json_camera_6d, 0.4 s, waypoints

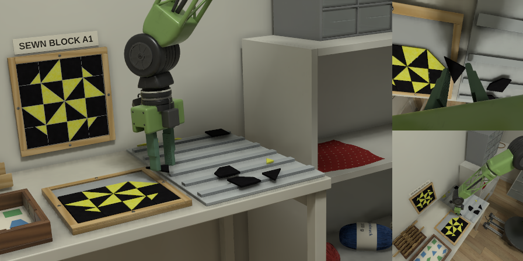R -70 79 1246, 8 97 22, 65 -22 73, 34. Base. Camera 442, -5 -96 -27
{"arm": {"position": [-0.070, 0.079, 1.246], "rotation": [-0.760, -0.087, 0.645, 0.646, -0.218, 0.732], "gripper": 0.034}, "base": [0.000, 0.000, 0.000]}

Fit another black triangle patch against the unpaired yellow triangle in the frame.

{"arm": {"position": [-0.096, 0.081, 1.246], "rotation": [-0.911, -0.055, 0.408, 0.408, -0.257, 0.876], "gripper": 0.029}, "base": [0.000, 0.000, 0.000]}
